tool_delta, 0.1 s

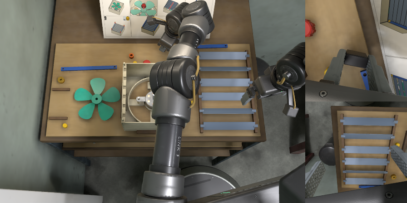R 327 789 279, 0 100 0, -97 0 -25, 110. L 60 992 555, -19 98 10, 48 0 88, 35. Base. Camera 1045, 1 95 31, 100 -1 0

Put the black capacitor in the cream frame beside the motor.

R501500500 L506489458499499506465 B500500500
